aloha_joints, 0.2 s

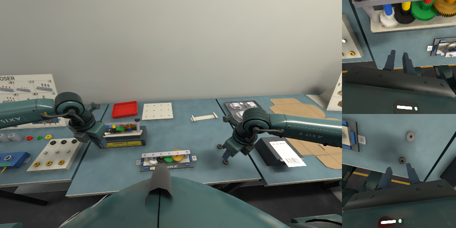R joints 76 72 -95 132 -106 79 -147, 318 -267 86, 0 1 -100, 48 -88 0, 39. L joints 99 63 -112 120 -93 76 -142, 385 267 122, 0 0 -100, -30 -95 0, 21. Torso joints 431. Base. Camera 110 -6 542, 71 -5 -70, -7 -100 0
[1.727, 1.102, -1.950, 2.086, -1.629, 1.327, -2.471, 0.19, 1.320, 1.253, -1.658, 2.299, -1.848, 1.377, -2.564, 0.36, 0.431, 0.000, 0.000, 0.000]

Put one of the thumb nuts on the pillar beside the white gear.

[1.727, 1.098, -1.949, 2.082, -1.626, 1.330, -2.472, 0.19, 1.256, 1.265, -1.686, 2.262, -1.915, 1.312, -2.503, 0.36, 0.431, 0.000, 0.000, 0.000]
